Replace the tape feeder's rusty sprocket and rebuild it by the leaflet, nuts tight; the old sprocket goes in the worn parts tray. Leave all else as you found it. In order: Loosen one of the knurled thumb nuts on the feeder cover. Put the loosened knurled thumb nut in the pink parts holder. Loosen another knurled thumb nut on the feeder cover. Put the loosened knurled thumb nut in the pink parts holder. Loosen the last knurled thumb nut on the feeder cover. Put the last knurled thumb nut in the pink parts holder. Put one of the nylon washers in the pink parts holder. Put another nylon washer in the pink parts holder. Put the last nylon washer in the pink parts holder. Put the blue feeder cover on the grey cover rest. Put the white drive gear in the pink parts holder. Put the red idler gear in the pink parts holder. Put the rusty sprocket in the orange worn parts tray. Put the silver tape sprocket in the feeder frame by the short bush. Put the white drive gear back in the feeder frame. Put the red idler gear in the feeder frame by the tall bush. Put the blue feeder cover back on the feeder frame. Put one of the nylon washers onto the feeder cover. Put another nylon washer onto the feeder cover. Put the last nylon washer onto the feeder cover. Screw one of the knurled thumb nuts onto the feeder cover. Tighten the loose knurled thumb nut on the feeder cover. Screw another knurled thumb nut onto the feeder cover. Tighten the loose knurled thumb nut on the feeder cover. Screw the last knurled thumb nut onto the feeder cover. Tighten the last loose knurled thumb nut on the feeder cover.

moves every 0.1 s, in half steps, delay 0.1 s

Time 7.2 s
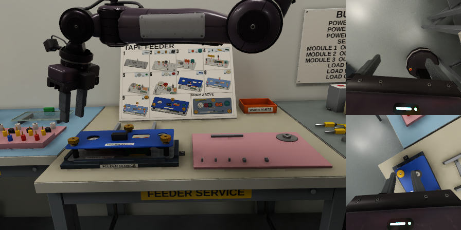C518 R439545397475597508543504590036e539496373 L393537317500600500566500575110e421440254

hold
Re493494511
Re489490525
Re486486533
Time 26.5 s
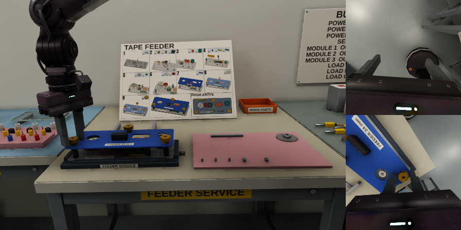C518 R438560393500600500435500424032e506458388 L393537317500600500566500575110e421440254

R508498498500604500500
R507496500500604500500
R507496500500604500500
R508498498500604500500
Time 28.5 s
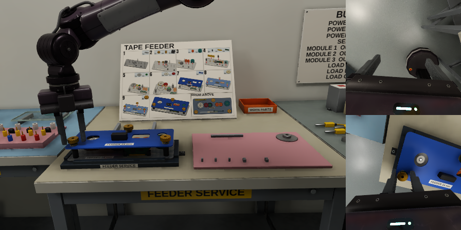C518 R439559393500600500594500534032e515472388 L393537317500600500566500575110e421440254

hold
hold
R506498499
R504500498
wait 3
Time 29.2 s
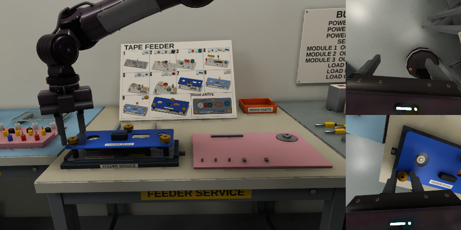C518 R439560393500600500594500534032e515472387 L393537317500600500566500575110e421440254

R506496499500500500468
hold
hold
R504498500
hold
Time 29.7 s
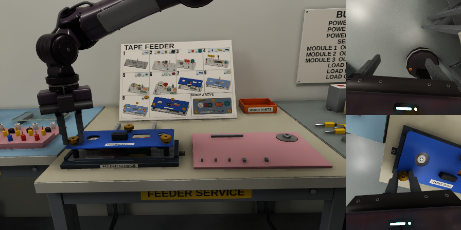C518 R439560393500600500594500534024e515472387 L393537317500600500566500575110e421440254

hold
R506498501500494500500
R506498501499456502500
R506498501499416502500
R504498500500400500500
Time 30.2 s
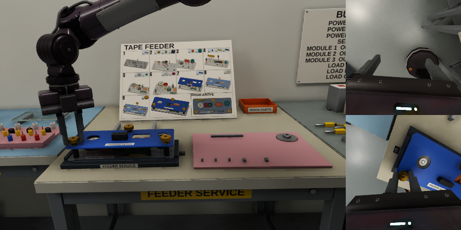C518 R439560393500600500584500555024e514472388 L393537317500600500566500575110e421440254

R504498500502396501500
R504498500502396501500
R504498500500396500500
R504498500500396500500
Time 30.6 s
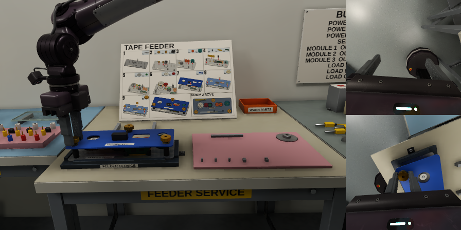C518 R439560393500600500520500598024e512468389 L393537317500600500566500575110e421440254

R506498499500396500500
R504498498500396500500
R504498498500396500500
R504498498500396500500
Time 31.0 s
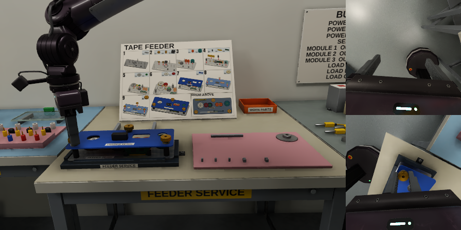C518 R439559393500600500444500583024e510465389 L393537317500600500566500575110e421440254

R504498498500396500500
R504498498500396500500
R505498496500396500500
R507498497499396502500
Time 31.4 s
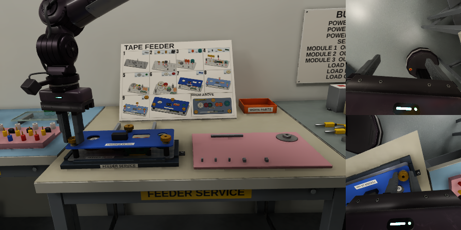C518 R439559393500600500402500519024e508462388 L393537317500600500566500575110e421440254

R507498497499396502500
R507498497500396500500
R507498497500396500500
R507498497502396501500
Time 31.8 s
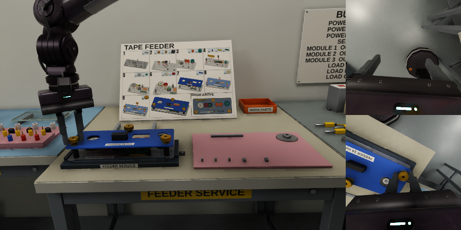C518 R439559393500600500412500452024e507460388 L393538317500600500566500575110e421440254

R507498497500396500500
R507498497500396500500e487482490
R508498498500396500500
R508498498500396500500
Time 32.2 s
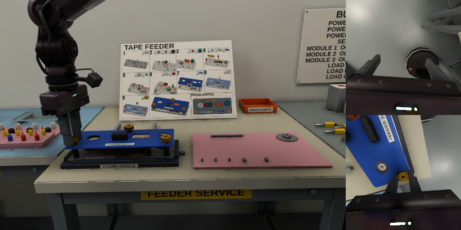C518 R438559393500600500482500402024e505457388 L393537317500600500566500575110e421440254

R507498500500396500500
R507498500500396500500
R507498500500404500500
R507498500500440500500
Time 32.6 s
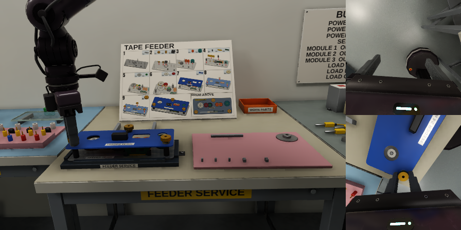C518 R438559393500600500549500413024e504453389 L393537317500600500566500575110e421440254

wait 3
R507498500500500500510
R507498500500500500508
hold
hold
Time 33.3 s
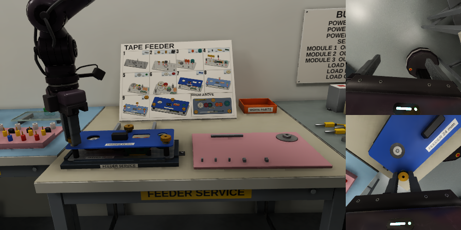C518 R439559393500600500571500429024e504452390 L393537317500600500566500575110e421440254

hold
hold
R506496499500526500500
R506496499500570500500
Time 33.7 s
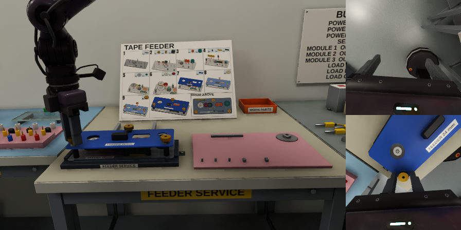C518 R439559393500600500571500429032e504452390 L393537317500600500566500575110e421440254

R507498500500600500500
R507500500500608500500
R507498500500608500500
R508496498500608500500
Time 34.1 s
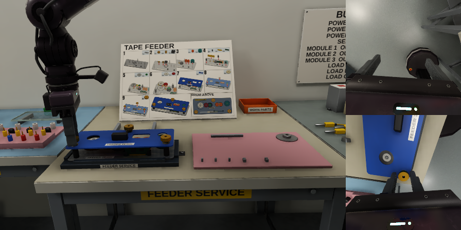C518 R438559393500600500512500401032e504455388 L393537317500600500566500575110e421440254

R507496500500610500500
R507498500502610501500
R508498498502608501500
R508498498500608500500
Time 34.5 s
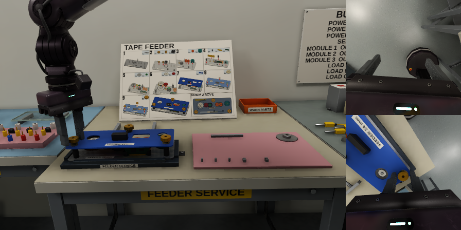C518 R438559393500600500435500424032e506458388 L393537317500600500566500575110e421440254

R507496500499610502500
R507496497499610502500
R507496500500610500500
R507498500500608500500
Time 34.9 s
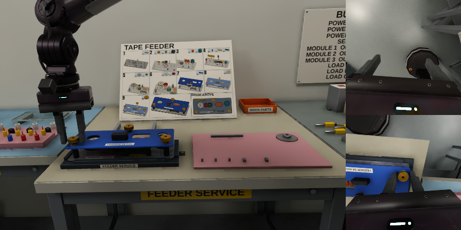C518 R438559393499600500400499497032e508461389 L393537317500600500566500575110e421440254

R506498499500608500500
R506498499500610500500
R507496497500610500500
R507496500500610500500
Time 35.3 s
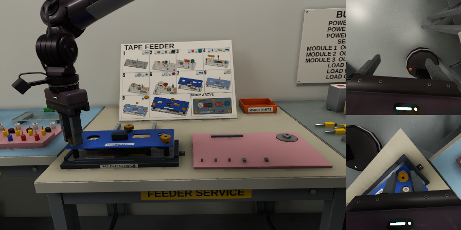C518 R438560393500600500431500572032e509463388 L393537317500600500566500575110e421440254

R507498500499584502500
R506496499499540502500
R506496499
hold
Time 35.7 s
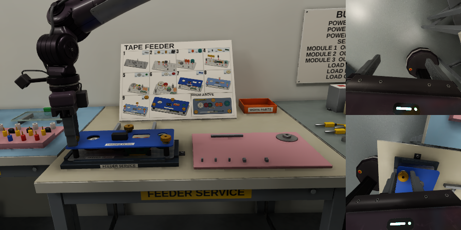C518 R439560393500600500483500599032e511466389 L393537317500600500566500575110e421440254

hold
R506498499500500500468
hold
hold
hold
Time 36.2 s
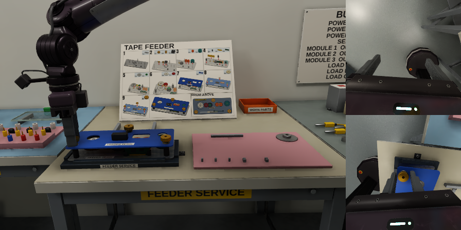C518 R439560393500600500483500599032e510466389 L393537317500600500566500575110e421440254

hold
hold
R506496499502474501500
R506496499502430501500
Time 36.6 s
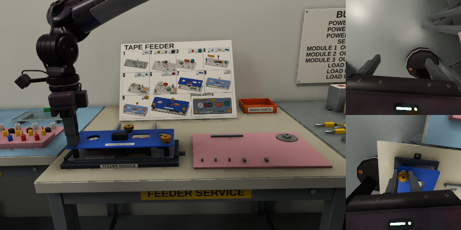C518 R439560393500600500483500599024e510466389 L393537317500600500566500575110e421440254

R506496499500400500500
R506496499500392500500
R506496499500392500500
R506496499500390500500
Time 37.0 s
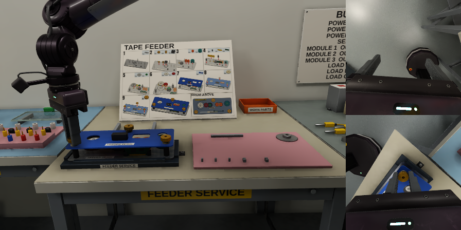C518 R439560393500600500426500568024e509463389 L393537317500600500566500575110e421440254

R506496499500390500500
R506496499500390500500
R506496499500390500500
R506496499500390500500
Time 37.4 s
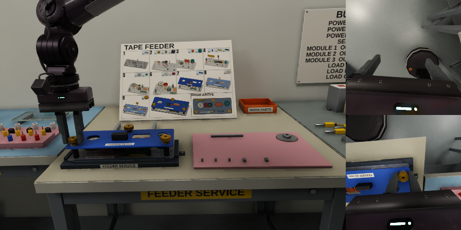C518 R439560393500600500400500491024e507461388 L393537317500600500566500575110e421440254

R506496499500390500500
R506496499500392500500
R507496500500392500500
R507496500500390500500
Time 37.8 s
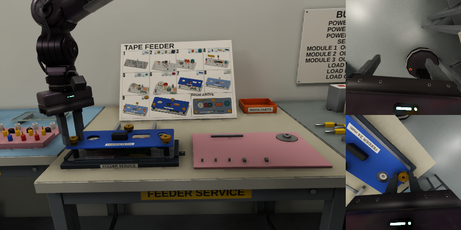C518 R439560393500600500440500420024e506458388 L393537317500600500566500575110e421440254

R506496499500390500500
R506496499500390500500
R506496499499390502500e491478499
R506496499500392500500
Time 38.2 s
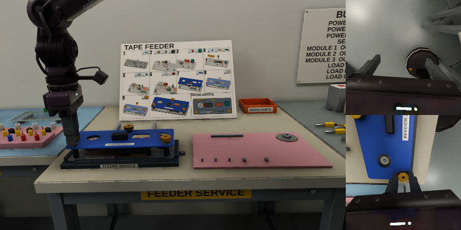C518 R439560393500600500519500402024e505456388 L393537317500600500566500575110e421440254

R507496500500416500500
R507496500500460500500
hold
hold
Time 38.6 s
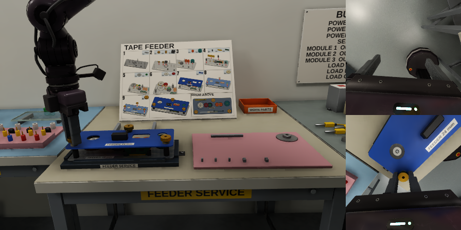C518 R439559393500600500570500429024e504452389 L393538317500600500566500575110e421440254

hold
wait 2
R508496498
hold
hold
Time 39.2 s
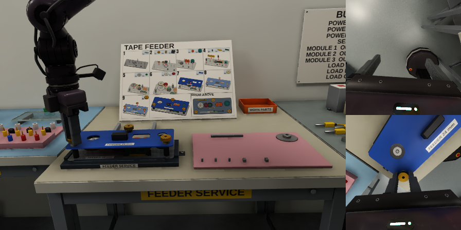C518 R439559393500600500570500429024e504452390 L393537317500600500566500575110e421440254

R509494501500500500510
R509494501500500500508
hold
hold
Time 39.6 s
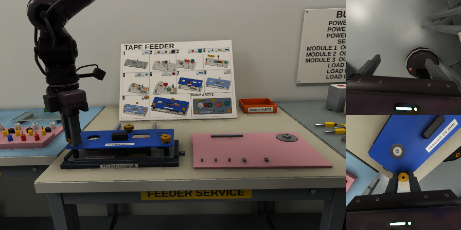C518 R439559393500600500570500429024e504451390 L393538317500600500566500575110e421440254

hold
hold
R506500499500506500500
R506500499500546500500
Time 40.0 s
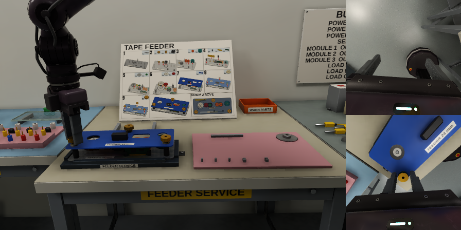C518 R439559393500600500570500428032e504451390 L393537317500600500566500575110e421440254

R506498499499588502500
R507498500499606502500
R507498500500608500500
R507498500500610500500
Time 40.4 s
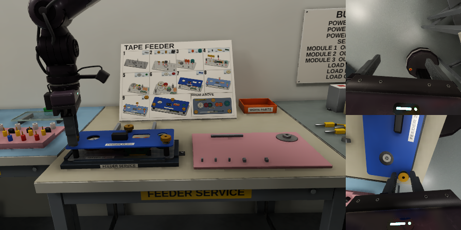C518 R439559393500600500513500401032e505454391 L393537317500600500566500575110e421440254

R507496497500610500500
R508498498500610500500
R506498499500608500500
R507498500500608500500
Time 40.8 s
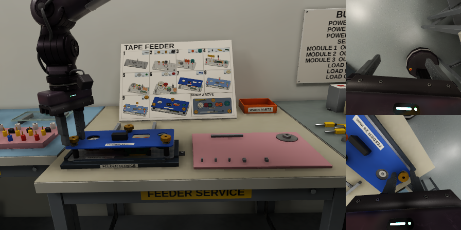C518 R439559393500600500435500424032e507458390 L393537317500600500566500575110e421440254

R507496500500608500500
R507498500500610500500
R506496499500610500500
R507496497500608500500
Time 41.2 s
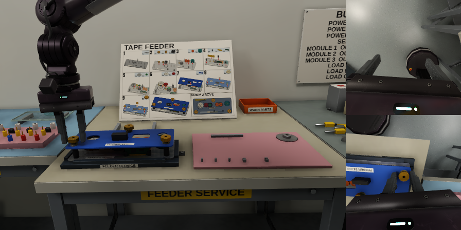C518 R439559393500600500401500487032e508460389 L393537317500600500566500575110e421440254

R507498500500610500500
R507498500500610500500
R507496500500610500500
R506496499500610500500
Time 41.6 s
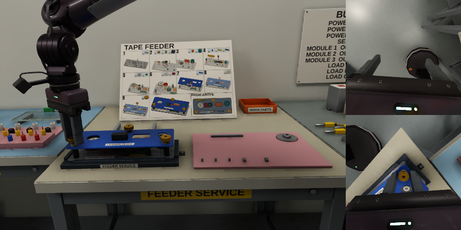C518 R439559393500600500431500572032e509463389 L393537317500600500566500575110e421440254

R507498497500600500500
R506496499502562501500
R506496499501522503500
hold
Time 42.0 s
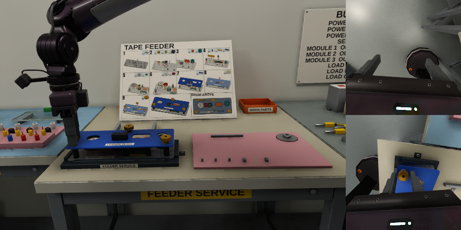C518 R439559393500600500483500599032e511466389 L393537317500600500566500575110e421440254

hold
hold
hold
R503498499
R503498499
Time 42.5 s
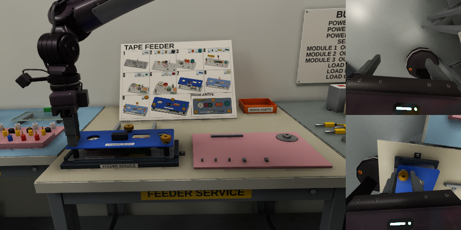C518 R439559393500600500483500599032e512467390 L393537317500600500566500575110e421440254

R503498499500500500500
hold
R506496499
hold
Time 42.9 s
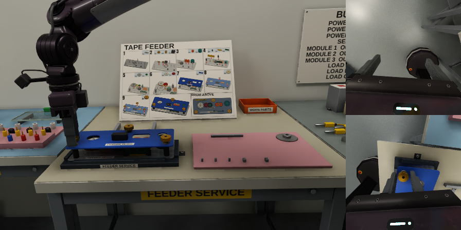C518 R439559393500600500483500599032e511466389 L393537317500600500566500575110e421440254

R507498500500500500468
hold
hold
hold
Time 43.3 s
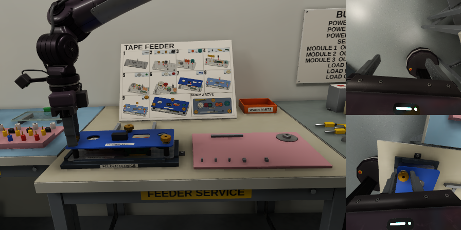C518 R439559393500600500483500599026e511466389 L393537317500600500566500575110e421440254

hold
hold
R504496498500476500500
R504496498500430500500
R504496498500400500500
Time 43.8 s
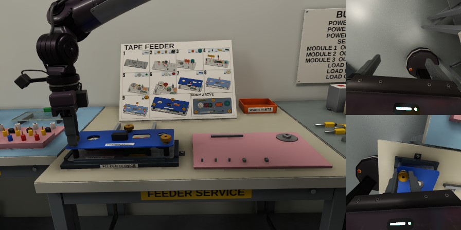C518 R439559393500600500476500597024e511466389 L393537317500600500566500575110e421440254

R504496498500392500500
R506496499500390500500
R506496499500390500500
R507496497500390500500
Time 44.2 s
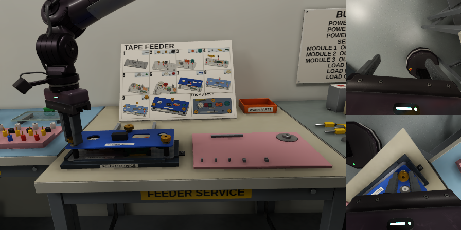C518 R439559393500600500414500551024e508463388 L393537317500600500566500575110e421440254

R507496497499390502500
R507496497500390500500
R507496497500392500500
R507496497500392500500
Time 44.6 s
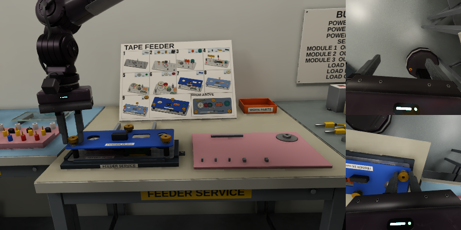C518 R439559393500600500405500470024e507460389 L393538317500600500566500575110e421440254

R507496497500390500500
R507496497500390500500
R507496497500390500500
R507496497500390500500
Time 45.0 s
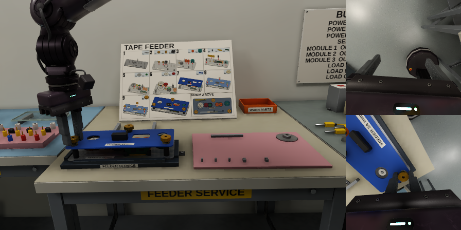C518 R439559393500600500457500410024e506458389 L393537317500600500566500575110e421440254

R507496497500390500500
R507496497500390500500
R506496499500390500500
R507496500500416500500
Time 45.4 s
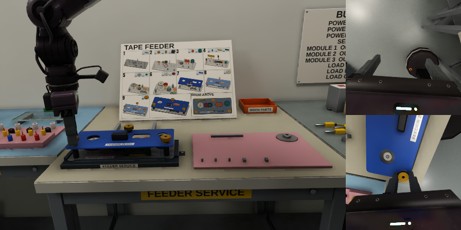C518 R439559393500600500539500408024e505455389 L393537317500600500566500575110e421440254

R507496500500462500500
R507496500500492500500
hold
R507496500500500500500
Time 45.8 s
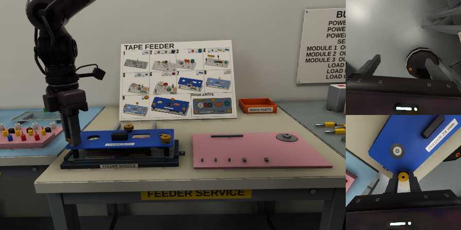C518 R439559393500600500570500429024e504453390 L393537317500600500566500575110e421440254

hold
hold
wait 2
R510496499
hold
